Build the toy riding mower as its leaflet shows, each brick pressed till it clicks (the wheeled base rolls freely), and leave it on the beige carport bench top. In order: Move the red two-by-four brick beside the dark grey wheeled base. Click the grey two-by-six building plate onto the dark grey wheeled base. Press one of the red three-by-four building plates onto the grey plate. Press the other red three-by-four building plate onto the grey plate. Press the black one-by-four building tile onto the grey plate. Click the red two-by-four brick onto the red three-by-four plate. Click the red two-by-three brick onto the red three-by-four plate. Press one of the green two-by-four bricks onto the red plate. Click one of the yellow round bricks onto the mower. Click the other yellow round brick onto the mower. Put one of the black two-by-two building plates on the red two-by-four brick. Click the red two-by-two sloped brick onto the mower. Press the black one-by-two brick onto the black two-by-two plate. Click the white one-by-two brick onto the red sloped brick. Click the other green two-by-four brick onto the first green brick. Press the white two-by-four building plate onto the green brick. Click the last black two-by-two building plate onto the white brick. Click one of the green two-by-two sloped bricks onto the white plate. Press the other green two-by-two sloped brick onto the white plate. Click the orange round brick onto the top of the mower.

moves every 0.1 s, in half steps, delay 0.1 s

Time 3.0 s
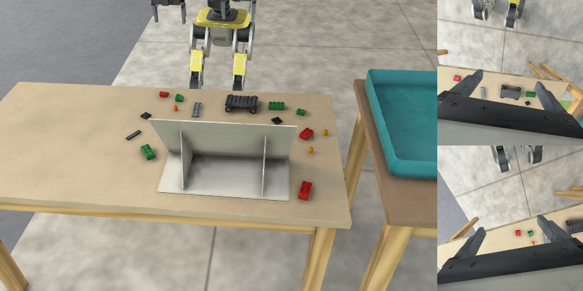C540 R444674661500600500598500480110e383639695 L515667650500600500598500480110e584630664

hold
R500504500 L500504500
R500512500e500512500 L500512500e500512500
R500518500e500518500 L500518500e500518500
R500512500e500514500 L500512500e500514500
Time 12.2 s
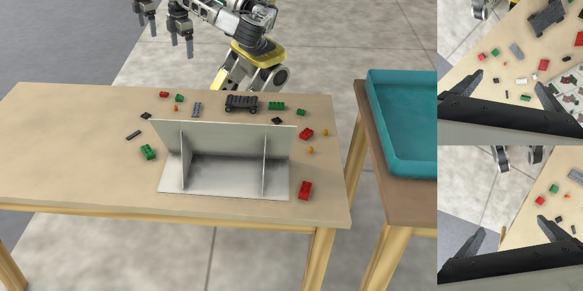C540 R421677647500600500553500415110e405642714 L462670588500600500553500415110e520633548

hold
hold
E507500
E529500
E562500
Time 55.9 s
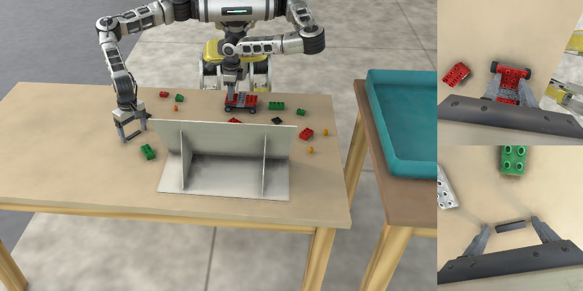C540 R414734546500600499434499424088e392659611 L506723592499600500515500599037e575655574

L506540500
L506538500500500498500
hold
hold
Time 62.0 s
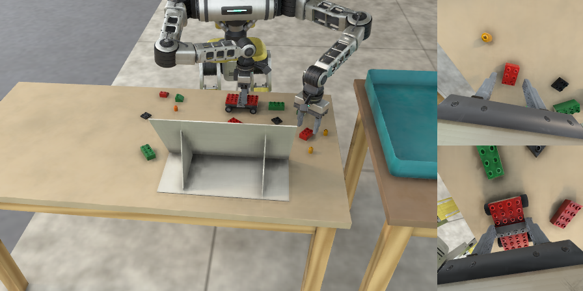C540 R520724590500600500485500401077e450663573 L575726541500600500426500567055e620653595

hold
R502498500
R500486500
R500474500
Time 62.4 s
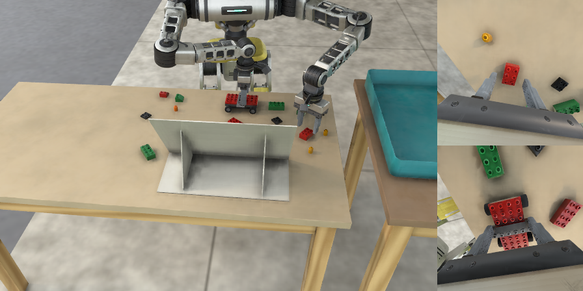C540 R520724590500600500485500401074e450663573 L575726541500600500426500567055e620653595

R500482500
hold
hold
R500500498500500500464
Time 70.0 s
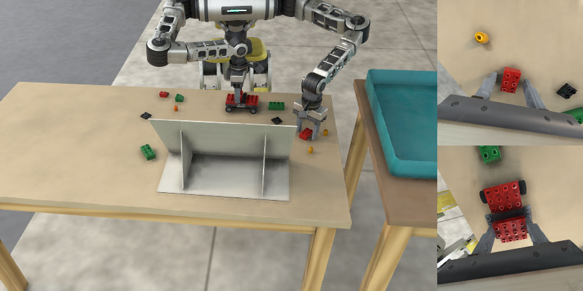C540 R514723591501600500486500401062e443663574 L575733541500600500426500567055e619656594

hold
hold
L500500498
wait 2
R496514502
R496504502500500502515 L500500498500500500460
R496502502500500502512 L500500498500500500460
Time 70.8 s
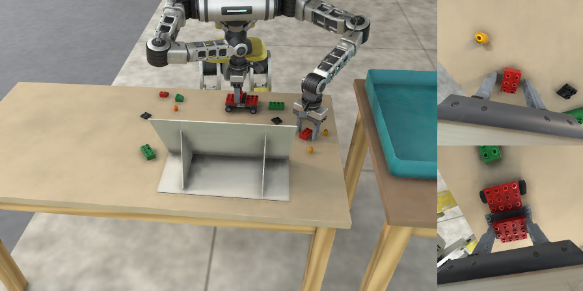C540 R513723591500600500486500401062e443663574 L574733541500600500426500567055e619656594

R498500500 L500500500500500500460
L500500500500500500490
R496494500 L496494504500502500490
R480464500500496500500 L480466520500514500490
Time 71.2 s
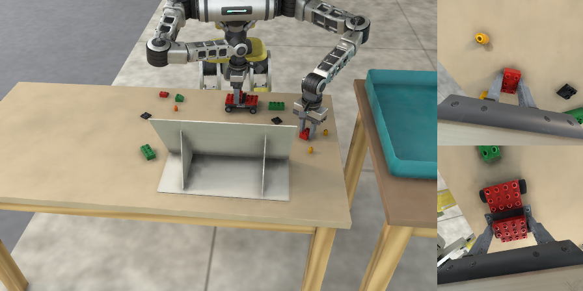C540 R513723591500600500486500401074e443663574 L574733541500600500427500568030e619656594

R456436499500492500500 L461436539500528500500
R416448495500486500500 L445436557500538498500
R384478488500482500500 L435450569502542500500
R372494478500480500500 L427462575502544500500
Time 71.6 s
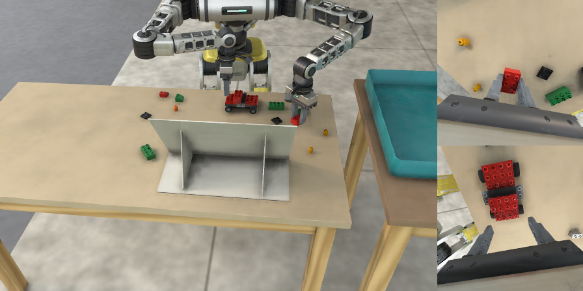C540 R496713589500600500496500400074e424656579 L563720552500600500447500585030e620651595

R373498468500478500500 L425470577502544500500e482480484
R377500456500478500500 L423478577502544500500
R381504446502478502500 L423484579500544500500
R387506432502478502500 L423490581500544500500
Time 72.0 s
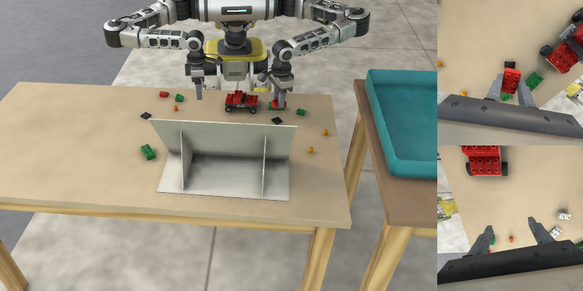C540 R469713580501600500512500401074e399654599 L546714569500600499478501598030e614648590

R395508422500480502500 L423494579502544500500
R403512412498480500500e477492536 L423502579502544500500
R412516404500478500500 L429510573502540502500
R422518395500478502500 L455512545500524502500
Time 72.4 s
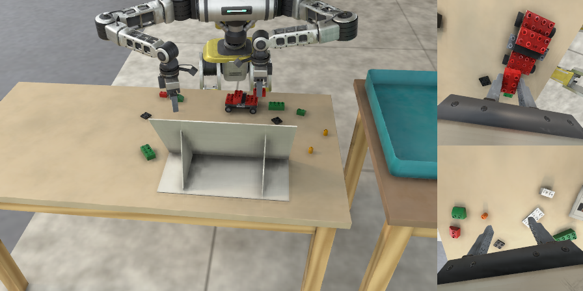C540 R450715564501600500525500403074e393653608 L531714585501600500507500600030e604648583

R434522389498478502500 L486512514500508500500
R446524383498478502500 L500508500
R454526379498478500500
R468528381498480500500
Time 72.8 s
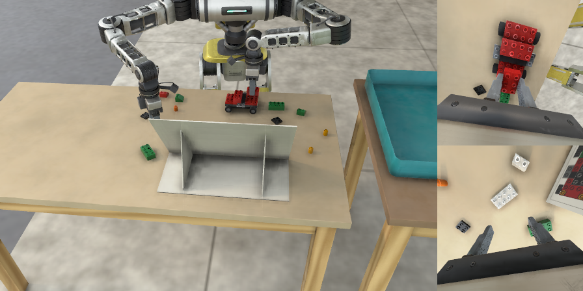C540 R434720536501600500543500410074e400656599 L527716588500600500514500599030e598649580

R478528388498480502500
R489524422498486502500
R499520466 L500500500
R502514492
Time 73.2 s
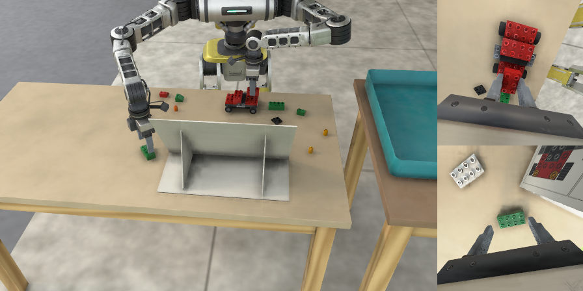C540 R431725520500600500551500414074e411659588 L527716588500600500514500599030e598649580

hold
R504502500
hold
hold
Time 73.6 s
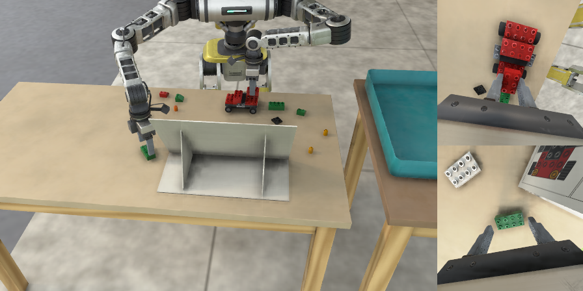C540 R431726520500600500551500414074e411659588 L527716588500600500514500599030e598649580

hold
hold
L500500502
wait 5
R500514500 L500512498
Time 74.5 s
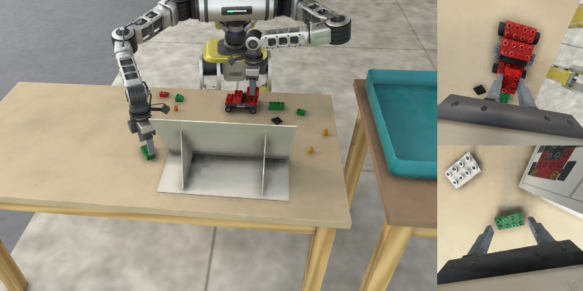C540 R431726520500600500551500414074e411659588 L527716589500600500514500599030e598649580

R500528500 L500524496
R500532500 L498528498
R500526502 L498524498500502502500e496504498
R500518502 L498516500e498502500
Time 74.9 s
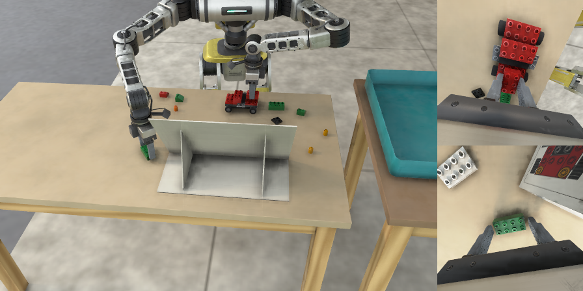C540 R431732520500600500551500414074e412662588 L527722588500600500515500599030e597652580

R500510500 L498506500500500500500
hold
L496500500
hold
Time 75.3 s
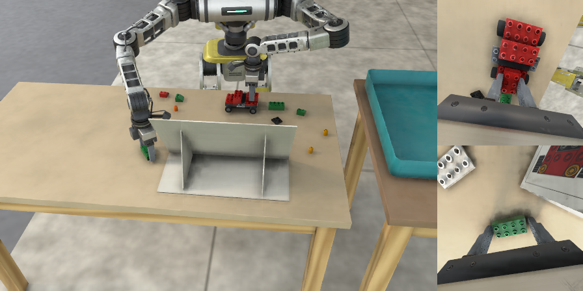C540 R431733520500600500551500414074e412663588 L527722588500600500515500599030e597652580

hold
L500504502
L502506504
L502506504
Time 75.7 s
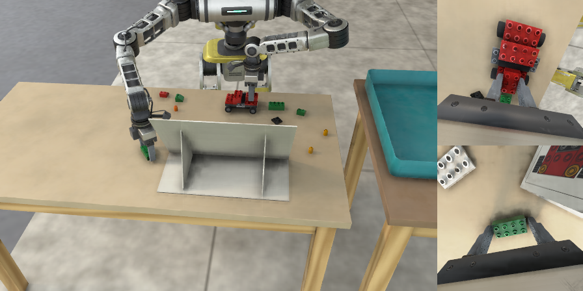C540 R431733520500600500551500414074e412663588 L526722588500600500515500599030e597652579

L502508502
L500518502
L502526502
L504528502
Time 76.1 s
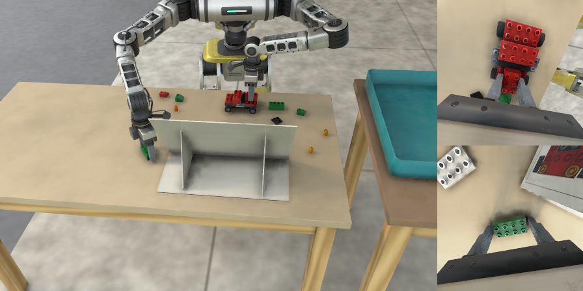C540 R431733520500600500551500414074e412663588 L526723588500600500515500599030e596652579

R500502498
L504528502
hold
hold
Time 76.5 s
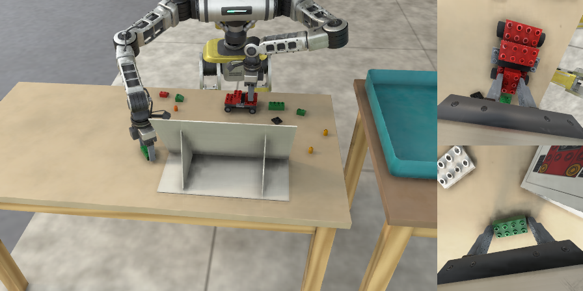C540 R431734520500600500551500414074e412663588 L526723588500600500515500599030e596652579

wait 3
R500500498
hold
hold
L506512502
L506498502
L502494502
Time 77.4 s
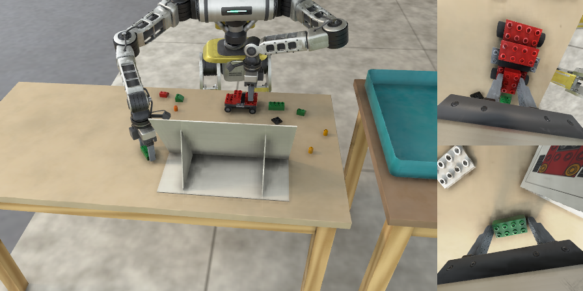C540 R431734520500600500551500414074e412663588 L526723588500600500515500599030e597652579

hold
hold
hold
hold
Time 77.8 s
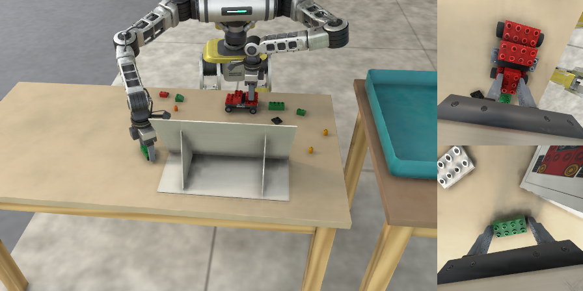C540 R431733520500600500551500414074e412663588 L526722588500600500515500599030e596652579

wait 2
L504502500
L508502500
L504504500
hold
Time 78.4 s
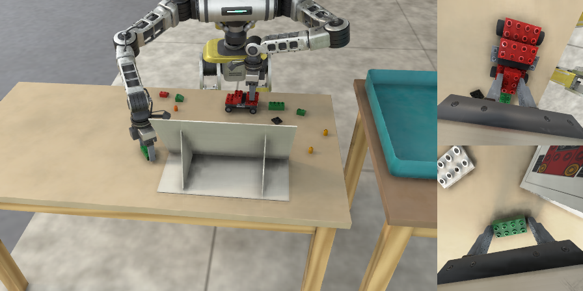C540 R431733520500600500551500414074e412663588 L527722588500600500515500599030e597652580

L496502500
hold
L498502500
hold
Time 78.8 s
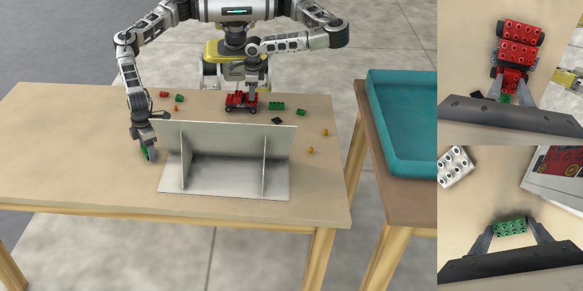C540 R431733520500600500551500414074e412663588 L527722588500600500515500599030e597652579

L500502500
L500504500
L500506500
L500508500
L502518500
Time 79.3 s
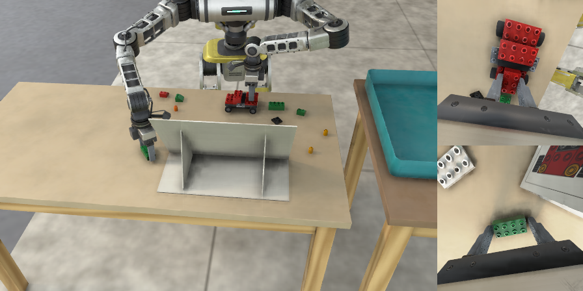C540 R431733520500600500551500414074e412663588 L526723588499600500515500599030e597652579

L502526500
R500502498 L504530500
L504530500
hold
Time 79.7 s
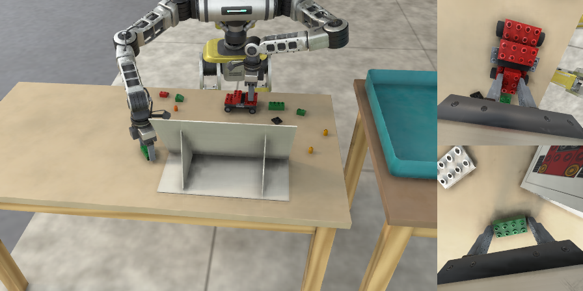C540 R431733520500600499551500414074e412663588 L526723588499600499515501599030e597653579

hold
hold
hold
L506512500
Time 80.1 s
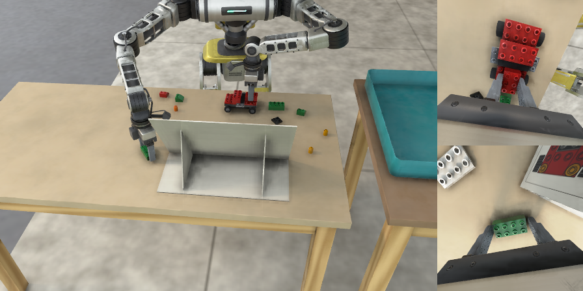C540 R431733520500600499551500414074e412663588 L526723588499600499515501599030e597653579

L506498500
L502496500
L500496500
hold
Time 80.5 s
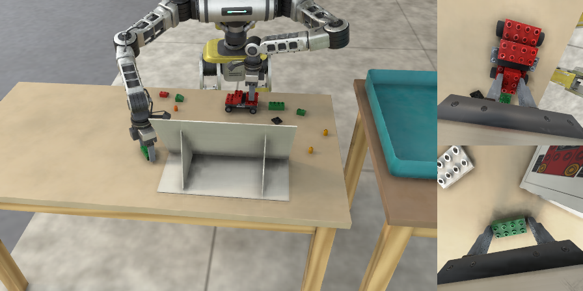C540 R431733519500600500551500414074e412663588 L527722588500600500515500599030e597652579

hold
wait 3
L502500498
L504502496
hold
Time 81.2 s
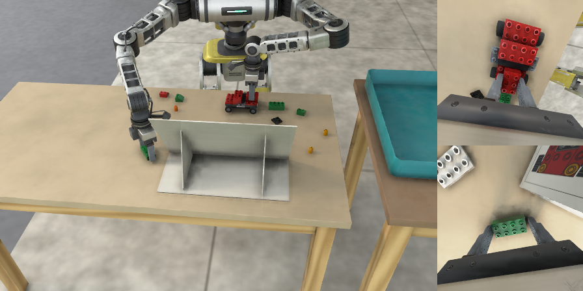C540 R431733519500600500551500414074e412663588 L527722588500600500515500599030e597652580

L500502500
L496502502
hold
L498502500
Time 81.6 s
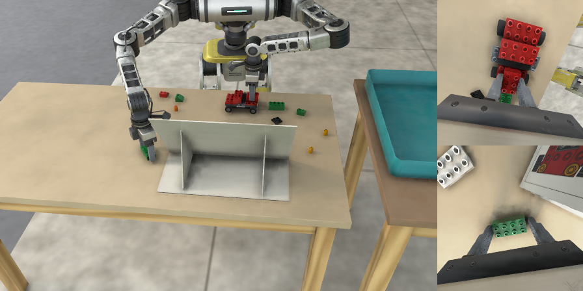C540 R431733520500600500551500414074e412663588 L527722588500600500515500599030e597652580

L498502500
L500504502
L500506504
hold
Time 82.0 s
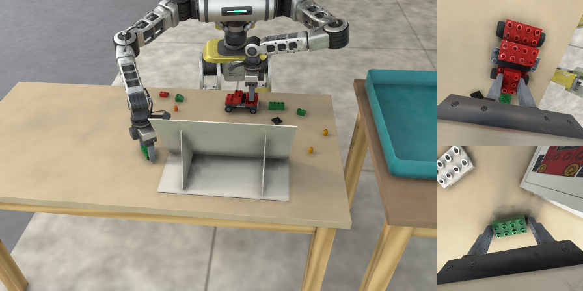C540 R431733520500600500551500414074e412663588 L526723588500600500515500599030e597653579

L502508502
L502518502
L502526502
L502528502
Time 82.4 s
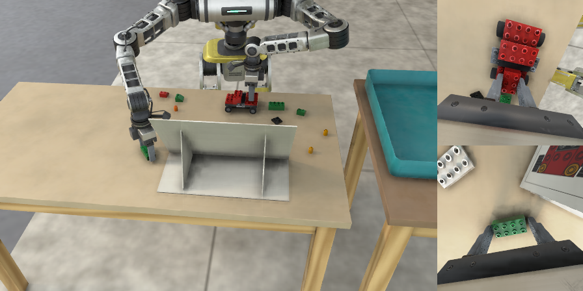C540 R431733520500600500551500414074e412663588 L526723588500600500515500599030e597653579

hold
hold
hold
L506512500
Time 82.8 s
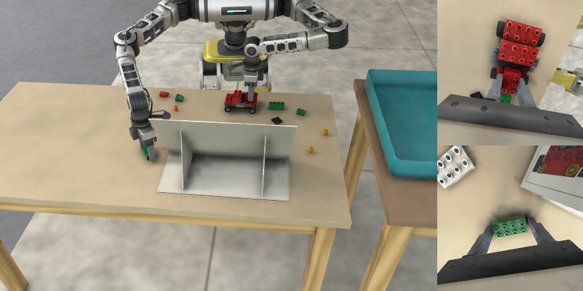C540 R431733520500600500551500414074e412663588 L526723588500600500515500599030e596653579

L506498500
L502496502
L500496502
L500498500
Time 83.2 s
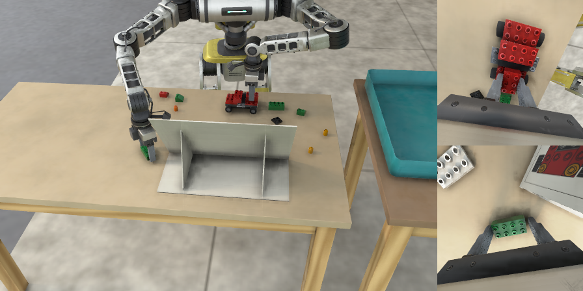C540 R431733520500600500551500414074e412663588 L527722589500600500515500599030e597653579

hold
hold
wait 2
L502500500
L506502498
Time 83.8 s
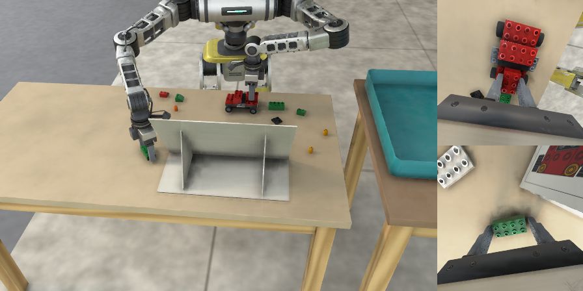C540 R431733519500600500551500414074e412663588 L527722588500600500515500599030e597653580

hold
L500502500
L496502502
L496502500
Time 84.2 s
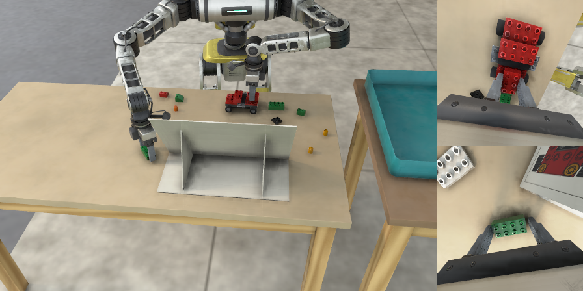C540 R431733520500600500551500414074e412663588 L527722588500600500515500599030e597653580

L498502500
hold
L500502500
L500504500
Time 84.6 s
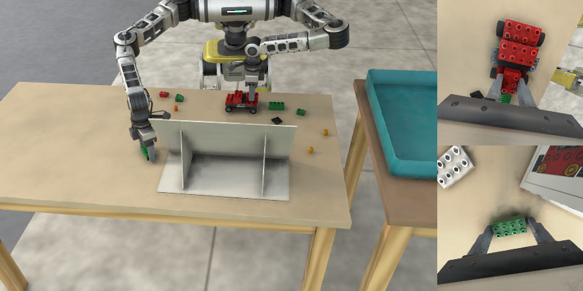C540 R431733520500600500551500414074e412663588 L527723588500600500515500599030e597653580

L500504500
L500506500
L500516500
L500524500
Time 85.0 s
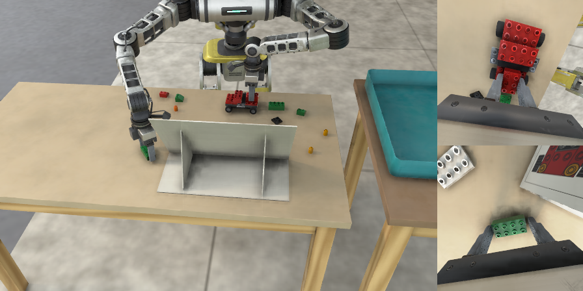C540 R431733520500600500551500414074e412663588 L526723588500600500515500599030e597653579

L502524500
hold
hold
hold
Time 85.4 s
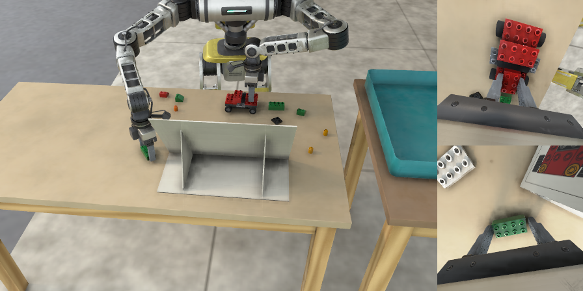C540 R431733520500600500551500414074e412663588 L526724588500600499515501599030e597654579

hold
L504510500
R500500498500500500460 L504502500502498500515
R500500500500500500460 L502500500502498500512
R500498500500500500460
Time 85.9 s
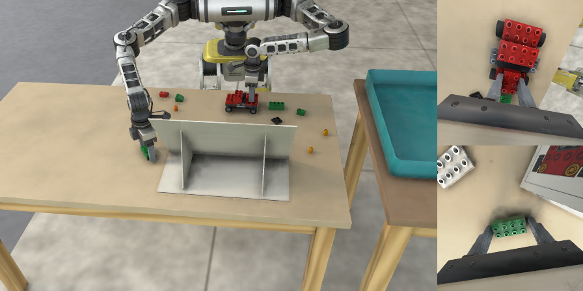C540 R431734519500600500551500414063e412663588 L527724588500600500514500599044e597654580

R500500500500500500490
R504496506500502500490 L504496500500496500500e502488500
R517474534500508500490e472476520 L532476495500478500500
R531448567500514500500 L566456489500454500500
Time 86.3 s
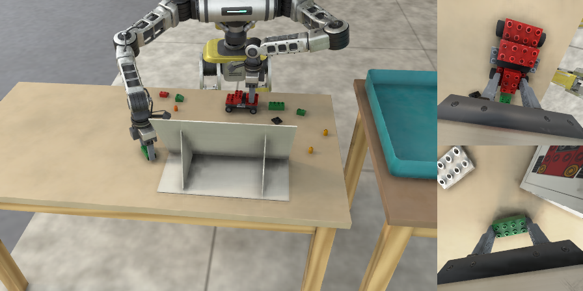C540 R432733520500600500551500414063e412663588 L527723588500600500513500599042e597653580

R546444591500520500500 L592458480500436500500
R556458601502522500500 L605474470500426498497
R566466601502524500500 L605482458500420498500
R572468599502524498500 L601486446500420500500
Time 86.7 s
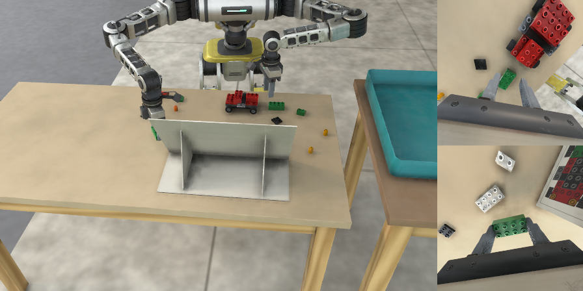C540 R443722541499600499537499407063e400655599 L548715583500600500461500592039e621648596

R576472595502524498500 L593490432500420500500
R582476591502522500500 L585496419500420498500
R589482588502522500500 L572504409500422498500
R593486586502524500500 L558512399500422498500e490498488
